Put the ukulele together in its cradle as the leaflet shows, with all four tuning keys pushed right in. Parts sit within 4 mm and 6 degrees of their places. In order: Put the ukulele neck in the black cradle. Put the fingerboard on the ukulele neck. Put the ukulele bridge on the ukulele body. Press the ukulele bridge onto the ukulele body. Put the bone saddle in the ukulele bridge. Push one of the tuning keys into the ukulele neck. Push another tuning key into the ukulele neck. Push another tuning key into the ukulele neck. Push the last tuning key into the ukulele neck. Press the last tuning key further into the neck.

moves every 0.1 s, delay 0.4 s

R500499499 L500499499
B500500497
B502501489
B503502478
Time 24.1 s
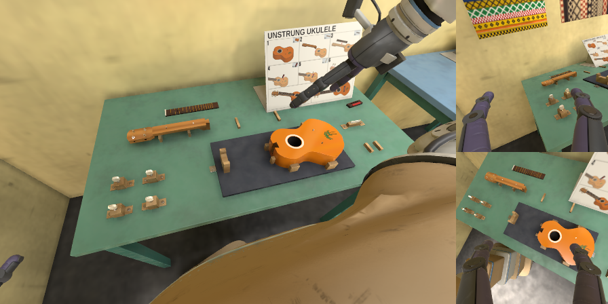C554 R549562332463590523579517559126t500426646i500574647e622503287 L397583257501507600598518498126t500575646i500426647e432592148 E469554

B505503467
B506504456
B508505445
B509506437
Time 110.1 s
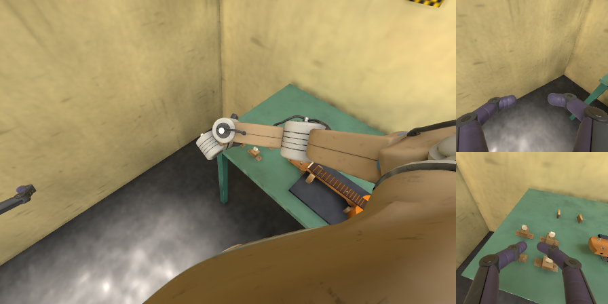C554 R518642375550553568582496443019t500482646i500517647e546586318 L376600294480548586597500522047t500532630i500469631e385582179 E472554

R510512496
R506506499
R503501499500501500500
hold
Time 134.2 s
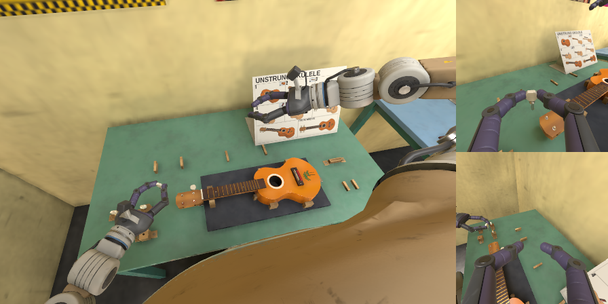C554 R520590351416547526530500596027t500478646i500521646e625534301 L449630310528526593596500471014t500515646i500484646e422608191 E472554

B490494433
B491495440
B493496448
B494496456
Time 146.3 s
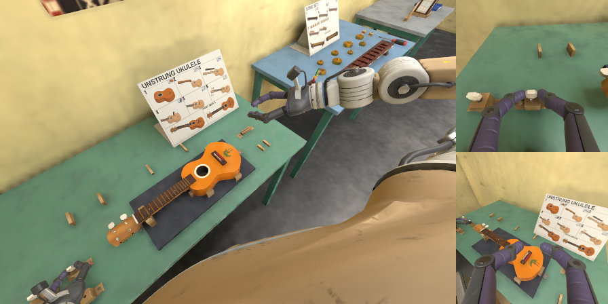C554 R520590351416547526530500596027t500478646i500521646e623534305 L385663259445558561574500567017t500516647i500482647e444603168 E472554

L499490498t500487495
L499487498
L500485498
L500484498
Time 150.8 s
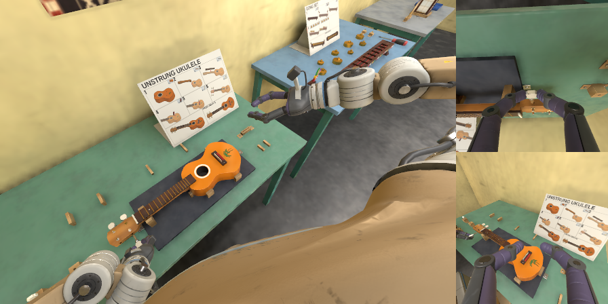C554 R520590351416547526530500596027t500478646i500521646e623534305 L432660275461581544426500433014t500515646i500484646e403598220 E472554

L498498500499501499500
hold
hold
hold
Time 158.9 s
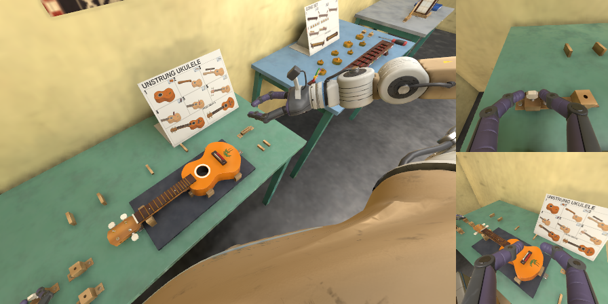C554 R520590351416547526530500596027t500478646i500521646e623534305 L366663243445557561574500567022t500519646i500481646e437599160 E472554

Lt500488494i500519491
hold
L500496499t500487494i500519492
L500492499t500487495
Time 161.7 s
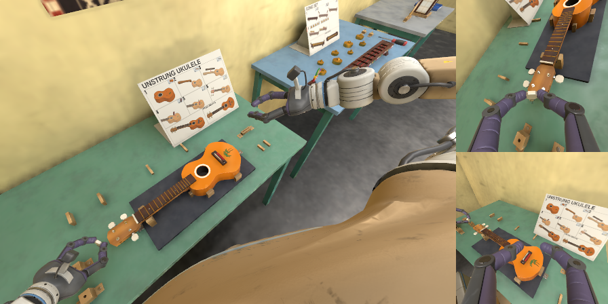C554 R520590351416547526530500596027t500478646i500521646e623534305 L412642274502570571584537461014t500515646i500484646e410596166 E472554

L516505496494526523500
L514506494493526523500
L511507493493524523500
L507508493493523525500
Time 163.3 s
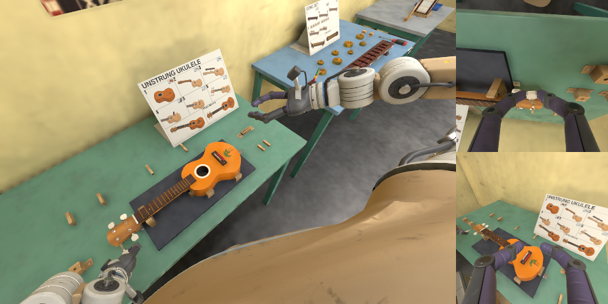C554 R520590351416547526530500596027t500478646i500521646e623534305 L426656268466584543429508430014t500515646i500484646e393594210 E472554

hold
L499499501498500499500
L498499502497499499500
L498499501
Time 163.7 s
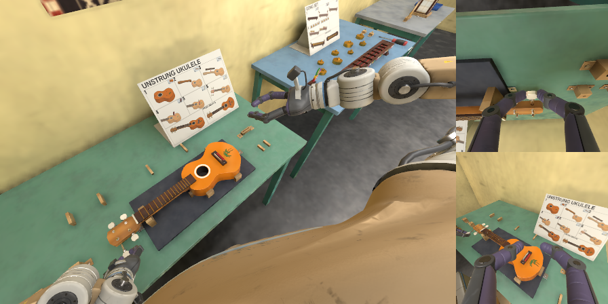C554 R520590351416547526530500596027t500478646i500521646e623534305 L424660268462582543425500433014t500515646i500484646e394593216 E472554

hold
hold
hold
L499498499
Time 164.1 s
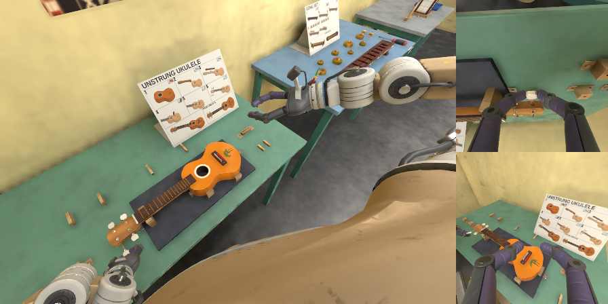C554 R520590351416547526530500596027t500478646i500521646e623534305 L424660268462583540426499433014t500515646i500484646e395595213 E472554

L498498500
L497499500
L496499502
L496499503501501500500
L496499503
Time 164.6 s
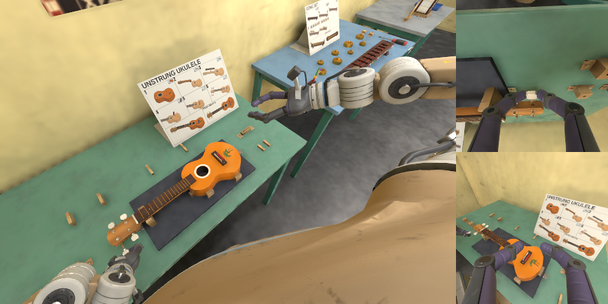C554 R520590351416547526530500596027t500478646i500521646e623534305 L424660269462584540426499433014t500515646i500484646e395595213 E472554

L496499503501500500500
L496499503
L497499501501500501500
hold
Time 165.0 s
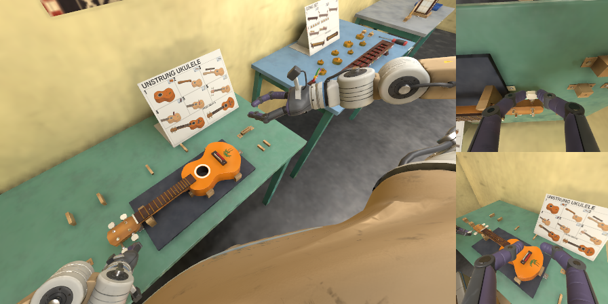C554 R520590351416547526530500596027t500478646i500521646e623534305 L423660270462583540426499433014t500515646i500484646e394594214 E472554

L499499499
hold
Lt500490496i500514495
Lt500497499i500505499
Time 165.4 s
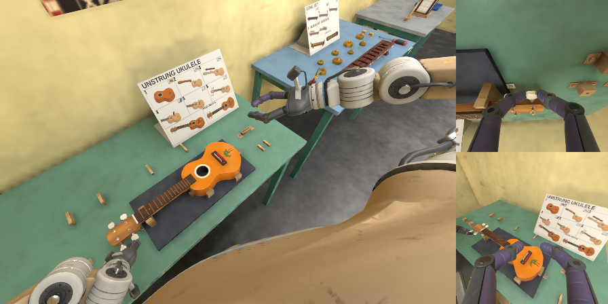C554 R520590351416547526530500596027t500478646i500521646e623534305 L421660271462583541426499433014t500515646i500484646e393593216 E472554

Lt500501500i500499500
Lt500503500i500497500
Lt500504500i500496500
hold
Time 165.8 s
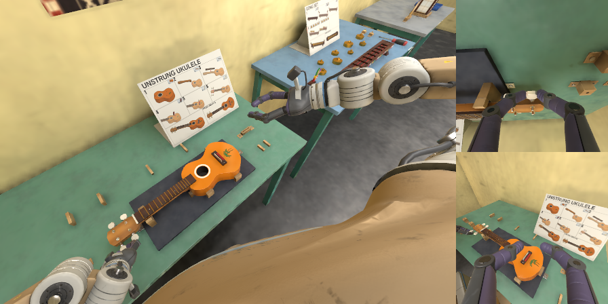C554 R520590351416547526530500596027t500478646i500521646e623534305 L421660271461582541426499433015t500515646i500484646e393592216 E472554

Lt500503500i500498500
Lt500502500i500498500
L501499498t500502500
L504499494
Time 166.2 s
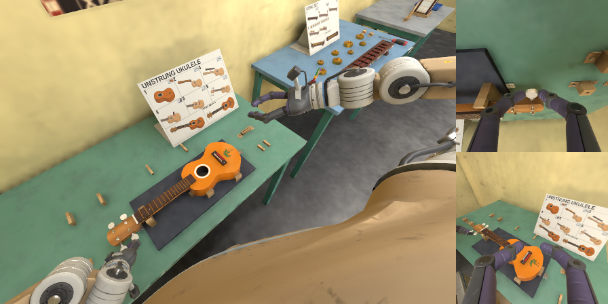C554 R520590351416547526530500596027t500478646i500521646e623534305 L421660271461582541426499433022t500519646i500481646e393592216 E472554

L507499489
L502500486
L496500485
L491500489
L490500494
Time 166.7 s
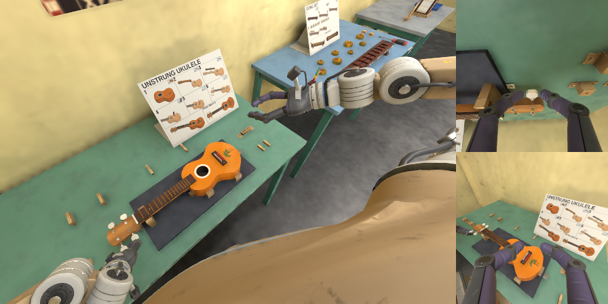C554 R520590351416547526530500596027t500478646i500521646e623534305 L422660271462583541426499433027t500522646i500478647e393593216 E472554

L491500499
L494499503
L496499503
L497499502
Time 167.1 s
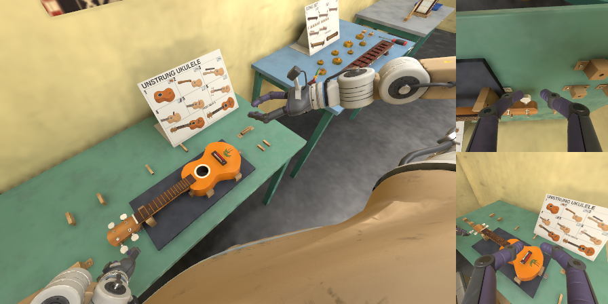C554 R520590351416547526530500596027t500478646i500521646e623534305 L421660266461582542426499433027t500522646i500478647e391591215 E472554

hold
hold
hold
L501497498
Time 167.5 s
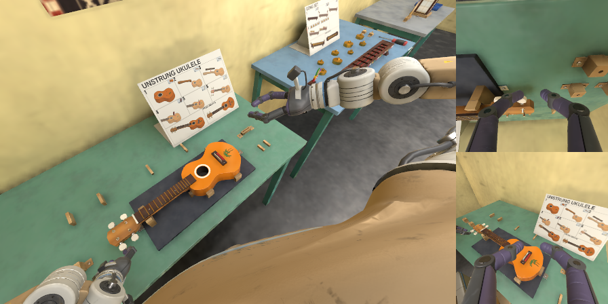C554 R520590351416547526530500596027t500478646i500521646e623534305 L419660267461582541426499433027t500522646i500478647e389590216 E472554

L503493496i500499500
L503487495
L502483496
L501484496e508510477
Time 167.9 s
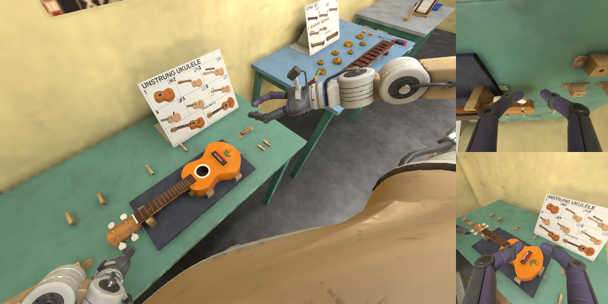C554 R520590351416547526530500596027t500478646i500521646e623534305 L418660267462583541426499433027t500522646i500478646e389589216 E472554

L500487498e507507484
Le504503492
hold
hold
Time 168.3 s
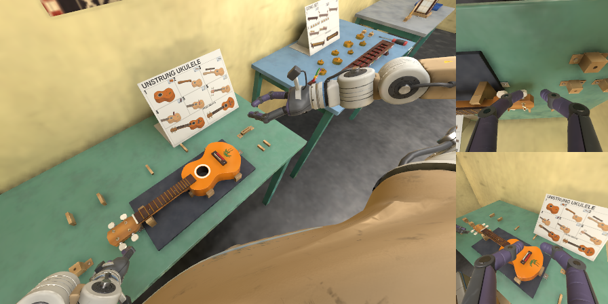C554 R520590351416547526529500596027t500478646i500521646e623534305 L419656266462583541426499433028t500522646i500478646e391593208 E472554

hold
L500486498t500507500i500494500
L500474498t500516500i500484500
L500467497i500485500
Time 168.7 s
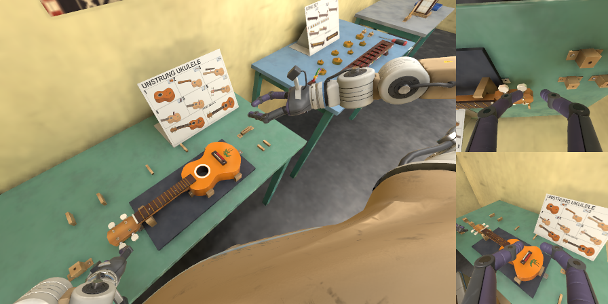C554 R520590351416547526530500596027t500478646i500521646e623534305 L419653266462583541426499433028t500522646i500478647e393595203 E472554

L499465499t500510500
L499471499
L499478499
L499488499
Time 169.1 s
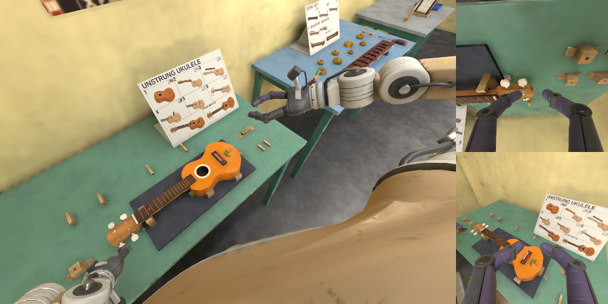C554 R520590351416547526530500596027t500478646i500521646e623534305 L420648265462583541426499433039t500528646i500473647e396597198 E472554

hold
L499498498
hold
hold
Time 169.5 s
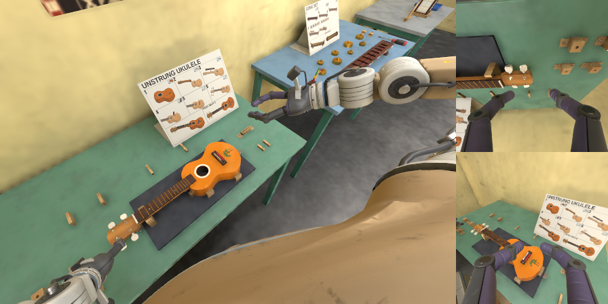C554 R520590351416547526530500596027t500478646i500521646e623534305 L420636266462583541426499433059t500538646i500462647e402600191 E472554

hold
hold
hold
hold
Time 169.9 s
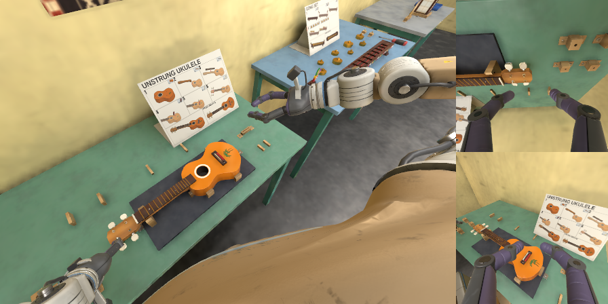C554 R520590351416547526530500596027t500478646i500521646e623534305 L419635265462583541426499433059t500538646i500462646e402600191 E472554

hold
hold
hold
hold
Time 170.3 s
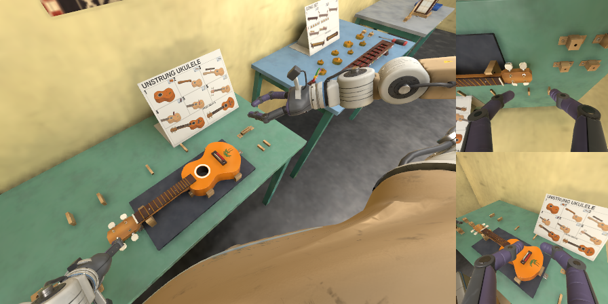C554 R520590351416547526530500596027t500478646i500521646e623534305 L419635265462582541426499433059t500538646i500462646e402600191 E472554

hold
hold
hold
hold
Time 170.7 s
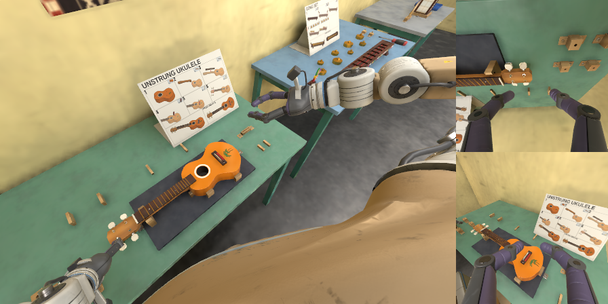C554 R520590351416547526530500596027t500478646i500521646e623534305 L419635265462582541426499433059t500538646i500462646e402600191 E472554

done
